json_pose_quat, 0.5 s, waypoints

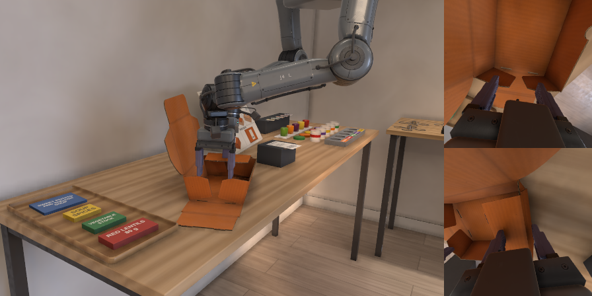R 290 -42 87, 9 19 -98, -41 -88 -21, 55. L 383 153 91, 1 0 -100, -90 43 -1, 77. Base. Camera 612 1085 402, -25 -94 -24, -97 25 2
{"right": {"position": [0.290, -0.042, 0.087], "rotation": [0.105, -0.970, 0.216, -0.024], "gripper": 0.055}, "left": {"position": [0.383, 0.153, 0.091], "rotation": [0.004, -0.536, 0.844, -0.003], "gripper": 0.077}, "base": [0.000, 0.000, 0.000]}

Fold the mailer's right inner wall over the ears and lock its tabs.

{"right": {"position": [0.289, -0.044, 0.085], "rotation": [0.104, -0.970, 0.216, -0.023]}, "left": {"position": [0.380, 0.153, 0.076], "rotation": [-0.001, -0.536, 0.844, -0.001], "gripper": 0.054}}
